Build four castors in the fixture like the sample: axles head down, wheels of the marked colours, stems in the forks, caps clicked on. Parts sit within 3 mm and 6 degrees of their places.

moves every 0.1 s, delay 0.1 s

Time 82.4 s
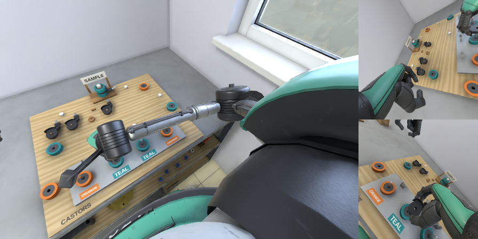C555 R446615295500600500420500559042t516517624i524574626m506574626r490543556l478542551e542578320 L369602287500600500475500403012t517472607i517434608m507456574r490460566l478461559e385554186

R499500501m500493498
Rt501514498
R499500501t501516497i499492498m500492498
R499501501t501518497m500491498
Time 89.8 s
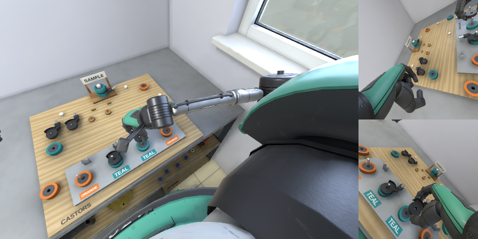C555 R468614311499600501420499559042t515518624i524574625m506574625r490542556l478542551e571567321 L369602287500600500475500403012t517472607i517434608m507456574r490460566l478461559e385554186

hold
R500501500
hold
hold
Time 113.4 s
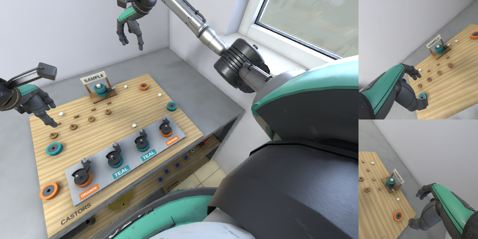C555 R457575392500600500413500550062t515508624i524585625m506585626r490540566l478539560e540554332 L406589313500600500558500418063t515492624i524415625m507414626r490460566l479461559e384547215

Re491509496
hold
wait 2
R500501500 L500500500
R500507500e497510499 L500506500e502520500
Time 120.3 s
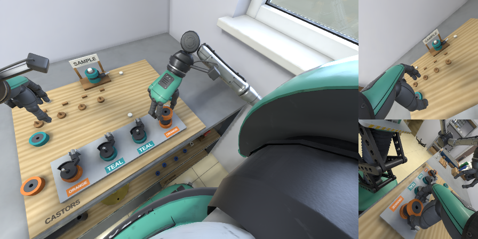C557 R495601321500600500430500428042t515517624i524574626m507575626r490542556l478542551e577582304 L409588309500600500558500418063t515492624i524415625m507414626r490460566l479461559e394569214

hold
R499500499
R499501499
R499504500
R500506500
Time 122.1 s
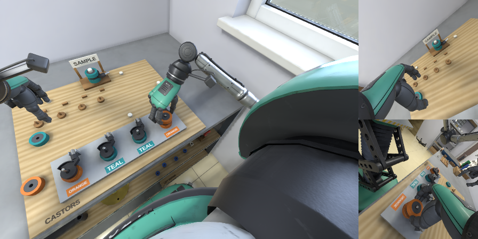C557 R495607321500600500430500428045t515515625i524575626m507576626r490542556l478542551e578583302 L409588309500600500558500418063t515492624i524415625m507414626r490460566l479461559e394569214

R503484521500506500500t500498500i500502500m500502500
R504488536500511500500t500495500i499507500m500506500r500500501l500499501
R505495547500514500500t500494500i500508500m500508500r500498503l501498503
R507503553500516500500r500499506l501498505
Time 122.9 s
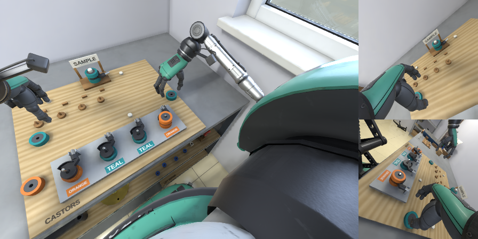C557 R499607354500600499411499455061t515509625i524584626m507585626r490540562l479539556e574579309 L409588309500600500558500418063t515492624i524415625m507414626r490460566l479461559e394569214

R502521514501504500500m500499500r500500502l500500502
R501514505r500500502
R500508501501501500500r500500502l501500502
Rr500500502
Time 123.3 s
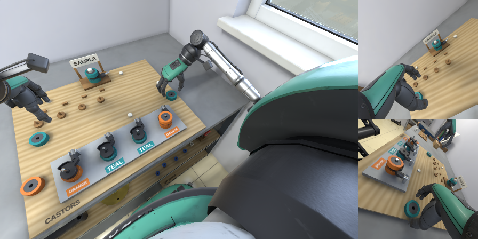C557 R500615359500600499408500460060t515509625i524584626m507584626r490540564l478539558e572580309 L409588309500600500558500418063t515492624i524415625m507414626r490460566l479461559e394569214

hold
R500500500
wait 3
R501503499t500505500i500496500m500494500
R501507500
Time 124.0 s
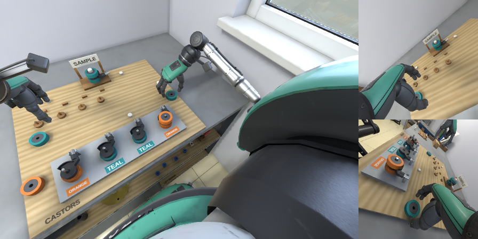C557 R500615360500600500408500460060t515509625i524584626m507584626r490540566l479539560e572580309 L409588309500600500558500418063t515492624i524415625m507414626r490460566l479461559e394569214

R500509500i500496500
R500508500t500504500i500495500m500494500
R500506500t500504500i500495500m500494500
R500503500t500504500i500495500m500494500
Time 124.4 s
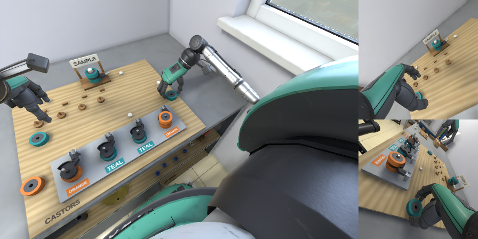C557 R500618359500600500408500460050t515514625i524580626m507578626r490540566l479539560e572581308 L409588309500600500558500418063t515492624i524415625m507414626r490460566l479461559e394569214

Rt500499500i500494500m500500499
Ri500494500
R500496499t500504500i499498500m500496499
R500490498t501513498i499496499m500493499r500500498l500500498
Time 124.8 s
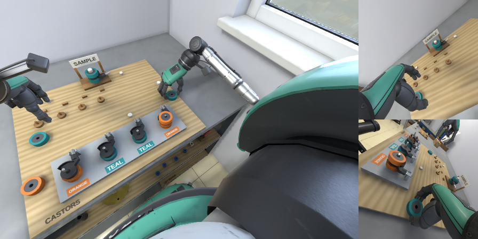C557 R500619360500600500408500460045t515514625i524575626m507575626r490540566l479539560e572581308 L409588309500600500558500418063t515492624i524415625m507414626r490460566l479461559e394569214

R496479491500498500500t501520497i499494498m499490498r500500497
R491471482500496500500t501520496i499493498l501500497
R485469470500494500500i499491498m500489497r500500497
R481473461500492500500r500500497l501501497
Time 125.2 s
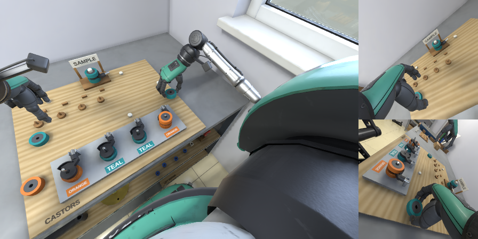C557 R498612356500600500409500458042t515517624i524574625m506573625r490540563l479539557e572580309 L409588309500600500558500418063t515492624i524415625m507414626r490460566l479461559e394569214

R478479456499491500500t501518497
R477484454499490500500r500500497l500500498
R477488453500490500500r500501497l500500498
R476491452500490500500
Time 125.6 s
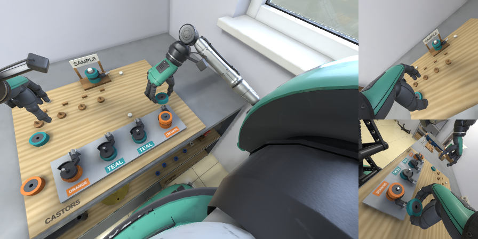C557 R490603340500600500414500448042t515516624i524574625m507573625r490540561l479540555e571581308 L409588309500600500558500418063t515492624i524415625m507414626r490460566l479461559e394569214

R476493452499490500500m499490497r500501498l500501498e482511497
R477496453499490500500
R478498456499490500500
R481499462499492500500r500501499l500501499
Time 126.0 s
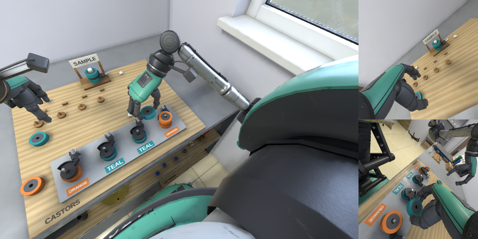C557 R479599318500600500424500435042t515516624i524574625m506573625r490541558l479540552e564585307 L409588309500600500558500418063t515492624i524415625m507414626r490460566l479461559e394569214

R487501473499495501500
R493502485500497501500
R498503494r499501499
R500503499
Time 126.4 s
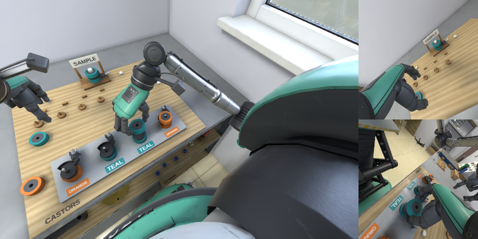C557 R473600306500600500430500428042t515516624i524574625m506573625r490542557l478541551e559587306 L409588309500600500558500418063t515492624i524415625m507414626r490460566l479461559e394569214

R500502500
hold
hold
hold
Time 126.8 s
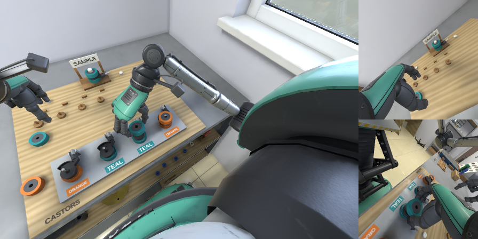C557 R473601305500600500430500428042t515516624i524574625m506573625r490542556l478542551e559588306 L409588309500600500558500418063t515492624i524415625m507414626r490460566l479461559e394569214

hold
R500500500
R499502499
R499504499
R500506500
R500509500
R500511500
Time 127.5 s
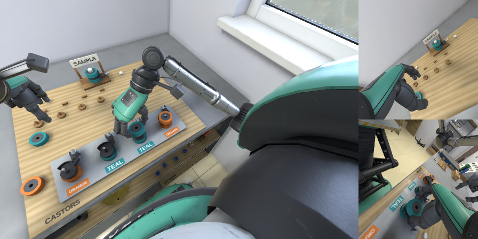C557 R472602305500600500430500428042t515516624i524574625m506573625r490542556l478542551e560588306 L409588309500600500558500418063t515492624i524415625m507414626r490460566l479461559e394569214

R500511500
R500510500
R500507500
R500504500
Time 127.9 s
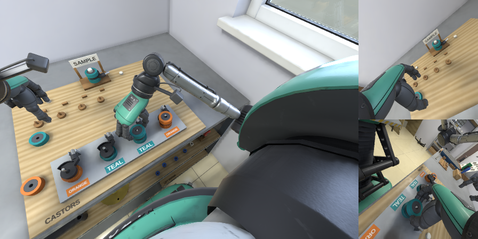C557 R472607305500600500430500428042t515516624i524574625m506573625r490542556l478542551e561589304 L409588309500600500558500418063t515492624i524415625m507414626r490460566l479461559e394569214

hold
hold
hold
Rt500509499i500496500m500495499 L499500495500503500500t500499500i500501500m499501500
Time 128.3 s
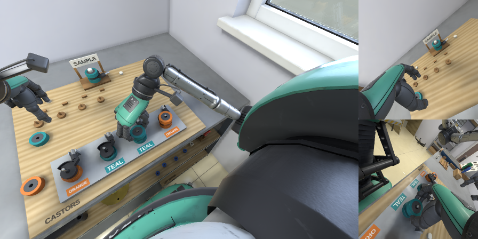C557 R472608305500600500430500428042t515516624i524574625m506573625r490542556l478542551e561589304 L409588309500600500558500418063t515492624i524415625m507414626r490460566l479461559e394569214

R500499500t500501500i500499500m500499500 L498500490500506500500
R500496499t500499500i500501500m500501500 L496501480500511500500
R500491500t500499500i500502500m500502500 L494502471500516500500t500499500m500501500
R498484506500502500500t500498500i500503500m500502500 L493504466499518500500
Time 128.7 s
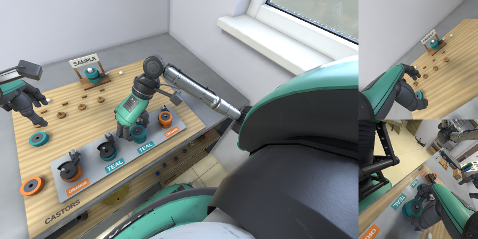C557 R472608305500600500430500428045t515515625i524575626m506574625r490542556l478542551e561589304 L408588305500600500550500414061t515492624i524416625m506415626r490460566l479461559e392568208

R496477513500505500500t500498500i500503500m500503500 L493505466499519500500
R491475526500509500500t500493500i500507500m500509500r500500503l500499502 L493508466500519499500
R488478537500513500500t500495500i500507500r500499504l501497503 L493510466500519499500
R485482544500515500500t500497500r501497504l501498505 L493513466500519499500
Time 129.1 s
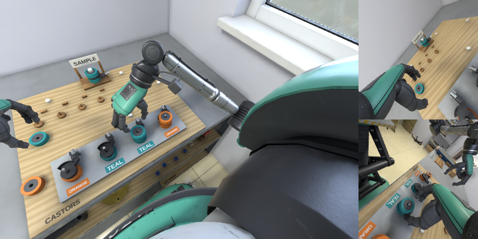C557 R470599311500600500425500433051t515512625i524579626m506578625r490542557l478541552e558587308 L405590291499600500525500403060t515491624i524416625m506416626r490460566l479461559e389562188

R484484546500516500500r500499505l500499503 L493516466499519499500
R484487547500516500500l500500502 L493520466499519499500
R484490548500517500500r500500504l500500502 L493524466500518499500
R484492548501517500500r500500502l501499502 L493532469500516499500
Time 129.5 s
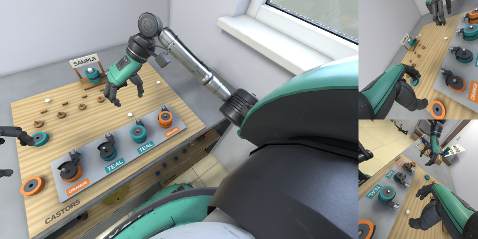C557 R464592330500600499412500452060t515509625i524584626m506584625r490540563l478539556e550582314 L402597276499600500496500400060t515491624i524416625m506416626r490460566l479461559e389548169

R484493548501517500500r500500502l501500502 L494537474500514499500
R484494548501517500500r500500502l501500502 L496533483500509499500
R484496548501517500500 L498525492500505500500
R484497549501517500500l500500501 L499515498
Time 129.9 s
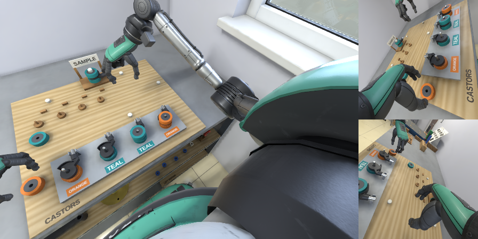C557 R457589351500600499403500475060t515509625i524584626m506584625r490540565l479539559e542576319 L400611265500600500477500403060t515491624i524416625m506416626r490460566l479461559e391539162

R484497548501516501500 L500508499
R486498543501515501500
R488499536501513500500
R491500526502509500500
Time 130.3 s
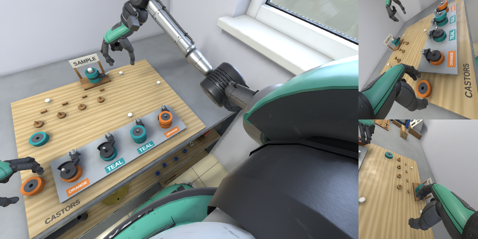C557 R450588370500600499400500498060t515509625i524584626m506584625r490540566l479539559e533568323 L400615264500600500475500403060t515491624i524416625m506416626r490460566l479461559e391541162

R494500516502506500500
R498501507
R500500502
hold
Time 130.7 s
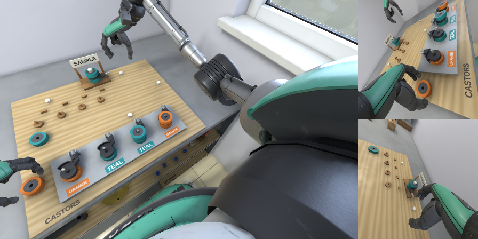C557 R448588378500600500400500508060t515509625i524584626m506584625r490540566l479539559e529564324 L400615264500600500475500403060t515491624i524416625m506416626r490460566l479461559e391541162

hold
L501504500t500495500i500505500m500505500
L502507501
L502508500t500495500i500505500m500505500
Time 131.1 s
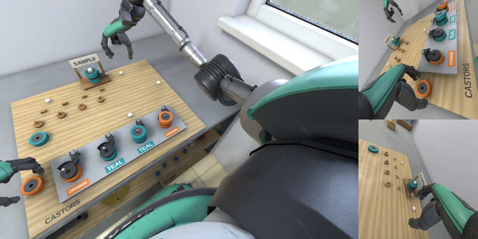C557 R448588378500600500400500508060t515509625i524584626m506584625r490540566l479539559e529564324 L400616265499600500475500403056t515489624i524418625m506418626r490460566l479461559e391541162

L501507500t500496500i500505500m500506500
L500505500t500496500i500505500m500506500
L500503500t500496500i500505500m500506500
Lt500501500i500505500m500506500
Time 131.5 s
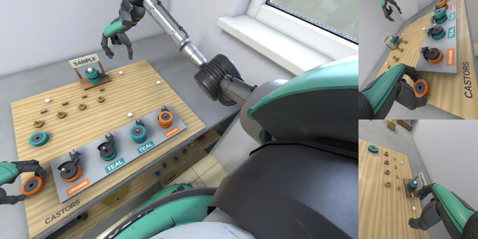C557 R448588378500600500400500508060t515509625i524584626m506584625r490540566l479539559e529564324 L400619265500600500475500403046t515485624i524424625m506425626r490460566l479461559e391543163

L500500500t500496500i499502500m500502499
L500496499t501489499i499504499m500504498r500500498l500499498
L501490500t501481497i499506499m500506498r500500497l501500497
L505478501500503500500t501481497m500507498
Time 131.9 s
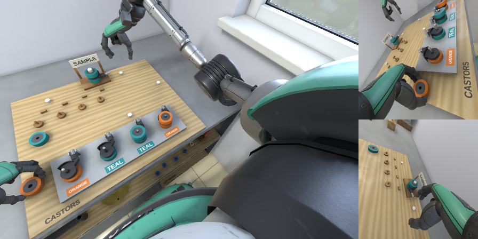C557 R448588378500600500400500508060t515509625i524584626m506584625r490540566l479539559e529564324 L400618265500600500475500403044t515484624i524425625m506426625r490460565l479461558e391543163

R500499500 L510467503500508500500t501482497i499509499m500509498r500500497l501500497
L517465506500513500500i499510498m500510497r500500497
L522470507500516500500l500500498
L525477508500518500500r500500497l500500498
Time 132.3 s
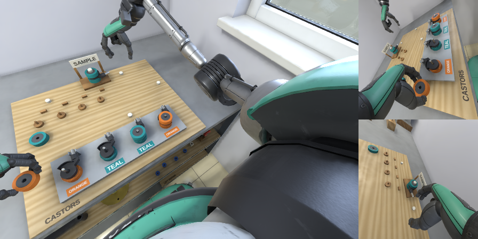C557 R448588378500600500400500508060t515509625i524584626m506584625r490540566l479539559e529564324 L404607266499600500465500406042t515483624i524425625m506426625r490460561l479461555e390541163

L525483509500519500500
L525489509500519499500t501482497m500509498r500499497l500499498
L525492508500518499500
L525495508500518500500e498522524
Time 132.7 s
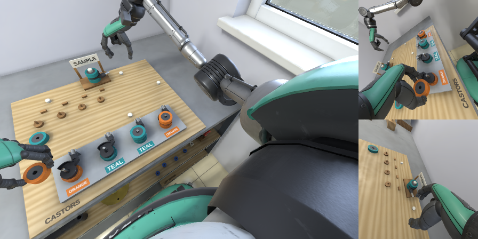C557 R448588378500600500400500508060t515509625i524584626m506584625r490540566l479539559e529564324 L415599270500600500441500419042t515483624i524426625m506426625r490460559l479461553e389550169

L524498508500518500500r500499499l500499499
L519503506500514500500
L512506504500508500500
L505505502500503500500r499499499l500499499
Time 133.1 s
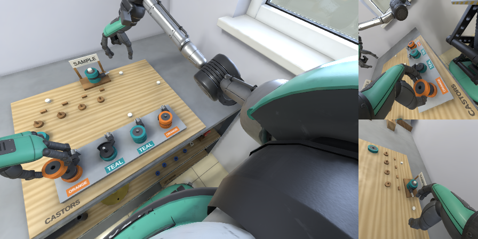C557 R448588378500600500400500508060t515509625i524584626m506584625r490540566l479539559e529564324 L425599273500600500423500437042t515483624i524426625m506426625r490459557l478459552e389559179

L502503500
hold
hold
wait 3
L500501500
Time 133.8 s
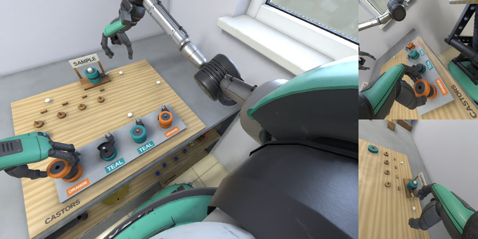C557 R448588378500600500400500508060t515509625i524584626m506584625r490540566l479539559e529564324 L426600274500600500422500438042t515483624i524426625m506426625r490458556l478458551e389561180

L500502501
L500504501
L500506500
L500509500
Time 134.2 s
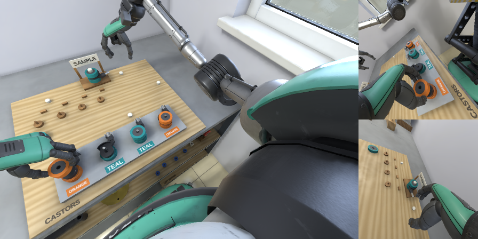C557 R448588378500600500400500508060t515509625i524584626m506584625r490540566l479539559e529564324 L426602274500600500422500438042t515483624i524426625m506426625r490458556l478458551e389561180

L500511500
L501511500
L501510500
L500507500
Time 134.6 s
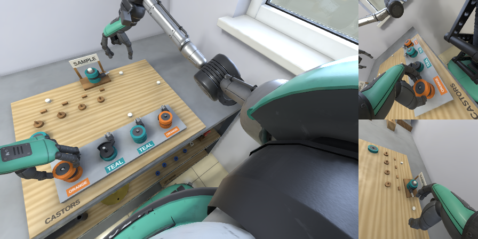C557 R448588378500600500400500508060t515509625i524584626m506584625r490540566l479539559e529564324 L426607274500600500422500438042t515483624i524426625m506426625r490458556l478458551e390562180

L500504500
hold
hold
Lt502482497r500499499
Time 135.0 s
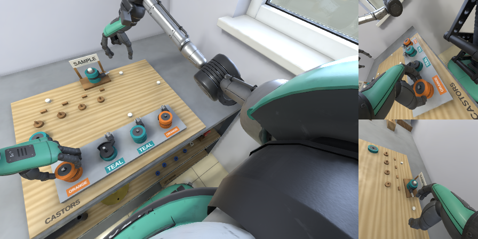C557 R448588378500600500400500508060t515509625i524584626m506584625r490540566l479539559e529564324 L426608274500600500422500438042t515483624i524426625m506426625r490458556l478458551e390563180

L500500500
Lt502486498i499507499m500507498r500499500
Lt500495500i500502500m500502500r500500501
L500498500t500501500i500499500m500499500
L500495500i500499500m500498500r500501500
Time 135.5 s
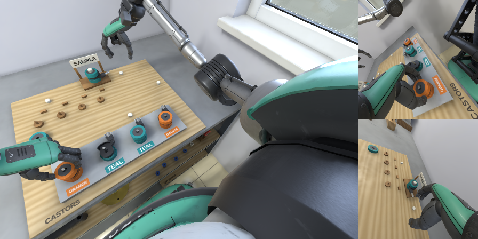C557 R448588378500600500400500508060t515509625i524584626m506584625r490540566l479539559e529564324 L426608274500600500422500438043t515484624i524426625m506426626r490457556l478458551e390563180

L499492501t500501500i500498500m500498500
L492488505500499500500t500502500i500498500m500498500
L483485511500497500500t500505500i500494500m500493500r500500501l500501501
L472489519500495500500t500506500i500493500m500491500r500501502
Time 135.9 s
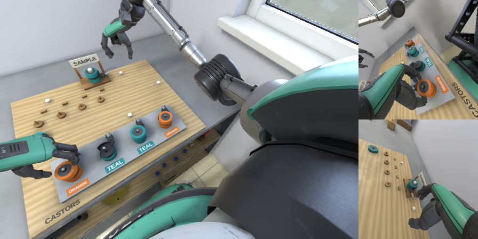C557 R448588378500600500400500508060t515509625i524584626m506584625r490540566l479539559e529564324 L425605275500600500422500437047t515486625i524423625m506424626r490458556l478458551e390562181

L463496526500493500500t500504500r500501506l500501504
L458502529500493500500r500501505l501501503
L457505529500492500500l501502506
L458508529500492500500r500500502l501501504
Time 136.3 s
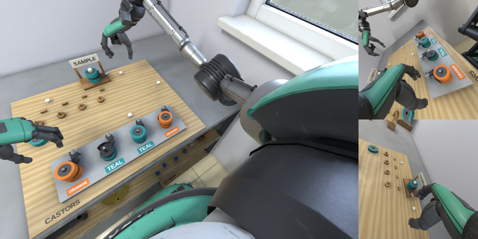C557 R448588378500600500400500508060t515509625i524584626m506584625r490540566l479539559e529564324 L408603286501600500429500430060t515491625i524417625m506415626r490459561l478460554e389564188

L458510529501492501500r500500502l500501504
L461515527501493501500r500500502l500500502
L466518524500494501500r500500502
L477519517500495501500r500500502l501500501
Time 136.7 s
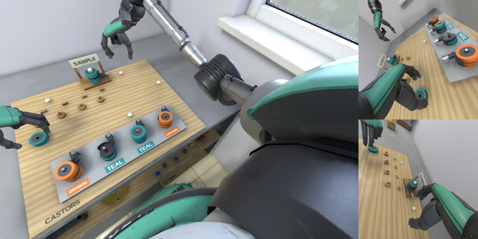C557 R448588378500600500400500508060t515509625i524584626m506584625r490540566l479539559e529564324 L393607296501600500436501423060t515491625i524416625m506415626r490459564l478461559e390567199

L487517509
L495512503
L498506501
L500503500
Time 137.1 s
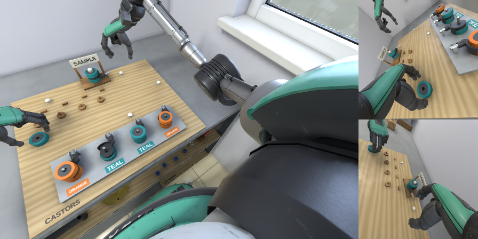C557 R448588378500600500400500508060t515509625i524584626m506584625r490540566l479539559e529564324 L386615301501600500440500420060t515491625i524416625m506415626r490459565l479461559e392569205

hold
hold
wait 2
L500503499t500496500i499505500m500505500
L500507499
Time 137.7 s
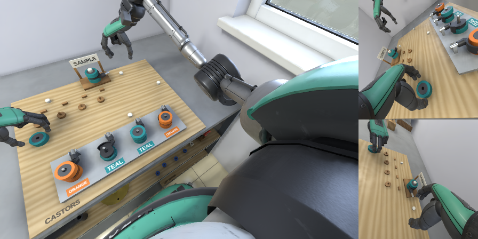C557 R448588378500600500400500508060t515509625i524584626m506584625r490540566l479539559e529564324 L386615301500600500440500420060t515491625i524416625m506415626r490459565l479461559e392569205

L500509500t500496500i500505500m500505500
L500508500t500496500i500505500m500506500
L500505500t500496500i500505500m500506500
L500502500t500496500i500505500m500506500
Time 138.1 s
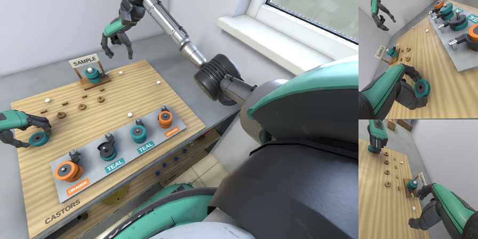C557 R448588378500600500400500508060t515509625i524584626m506584625r490540566l479539559e529564324 L386619301500600500440500420049t515486625i524423625m506422626r490459565l479461559e393570205

Lt500496500i501500500m500506500
Li500502500m500502499
L500496499t500490498i499505499m500504498r500500499l500499498
L502490499t501483497i499508499m500507497r500500497l500500497
L511479497500501500500t501482497i499508499m500509498l501500497e494492493
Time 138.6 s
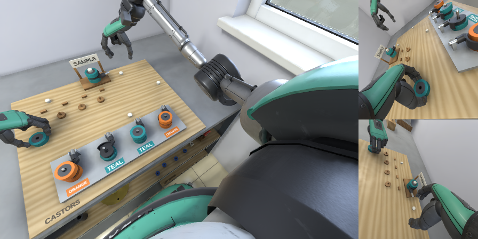C557 R448588378500600500400500508060t515509625i524584626m506584625r490540566l479539559e529564324 L386619301500600500440500420045t515485625i524425625m506425626r490459565l479461559e393570205

L523470495500502500500t501482497i499509499m500510498r500500497l501500497
L536470493500504500500i499510498r500500497
L545474491500505500500l500500498
L551480490500506500500i499509498r500500497l500500498
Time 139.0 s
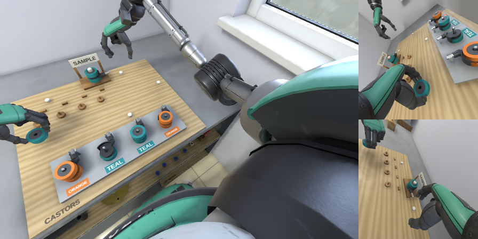C557 R448588378500600500400500508060t515509625i524584626m506584625r490540566l479539559e529564324 L395608299500600500437500422043t515484624i524426626m506426626r490459562l479461555e391567201

L553485489500507499500
L554489489500507499500r500499497l500499498
L554491490500506499500
L554493490500506500500
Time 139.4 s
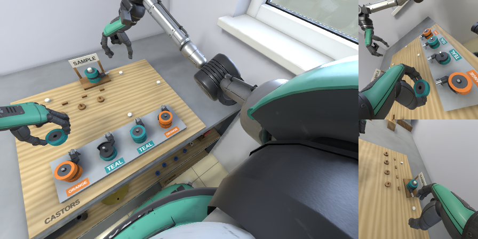C557 R448588378500600500400500508060t515509625i524584626m506584625r490540566l479539559e529564324 L417601295500600501430500428043t515484624i524426625m507426626r490459559l479460553e391568199

L554496490499507500500r500499498l500499499
L550498490499506500500
L544499491500505499500
L531500494500504499500r499499499l500499499
